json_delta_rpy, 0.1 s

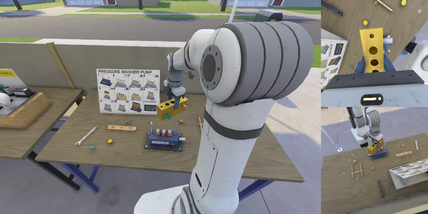R 490 -19 263, 0 0 -100, -94 -34 0, 47. Base. Camera 7 135 703, 73 -13 -67, -18 -98 0

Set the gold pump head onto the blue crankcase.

{"arm": {"position": {"x": -5.6, "y": 6.8, "z": 1.9}, "rotation": {"roll": 0.0, "pitch": 0.1, "yaw": -3.9}, "grip": 0.34}}
